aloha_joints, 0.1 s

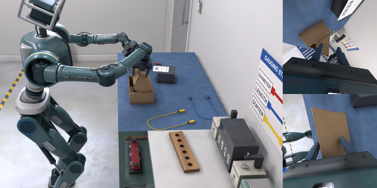R joints 88 13 -78 63 -79 86 -38, 549 7 137, -8 38 -92, 100 -2 -10, 69. L joints 46 56 -40 95 -66 51 75, 552 197 146, 41 -82 -39, 66 -3 75, 43. Torso joints 365. Base. Camera 369 -1657 1003, 10 85 -51, 99 -10 2
[0.797, 0.978, -0.693, 1.653, -1.158, 0.891, 1.305, 0.39, 1.532, 0.234, -1.359, 1.101, -1.380, 1.493, -0.668, 0.62, 0.365, 0.000, 0.000, 0.000]

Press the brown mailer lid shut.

[0.779, 0.946, -0.623, 1.477, -1.060, 0.946, 0.984, 0.30, 1.531, 0.312, -1.413, 1.288, -1.449, 1.371, -0.603, 0.62, 0.364, 0.000, 0.000, 0.000]
